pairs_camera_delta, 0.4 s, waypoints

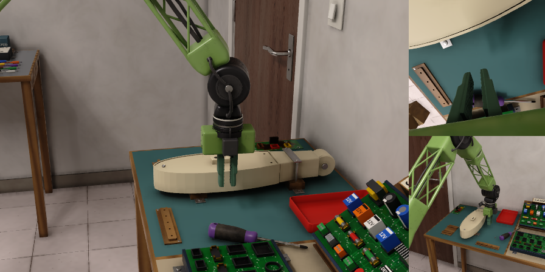R 50 112 1237, 0 93 37, 99 -4 10, 15. Base. Camera 1414, 0 -93 -36

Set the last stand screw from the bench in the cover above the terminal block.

position x=-23 y=+28 z=-33 rotation rx=-0.5 ry=+35.8 rz=+14.3 | base forward=+0 left=+0 turn_left=+0.0
